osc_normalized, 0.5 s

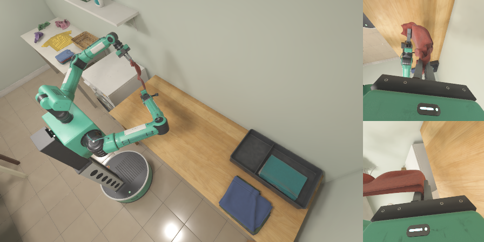R 642 56 242, 34 81 -48, -13 -47 -88, 4. L 686 143 529, 11 -55 -83, 93 -23 27, 7. Base. Camera 143 -981 1415, 35 41 -84, 66 -75 -8

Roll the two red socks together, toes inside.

[0.002, -0.005, 0.001, 0.195, 0.427, -0.226, 0.99, -0.007, -0.032, -0.023, 0.006, -0.011, 0.021, 0.87, 0.000, 0.000, 0.000]
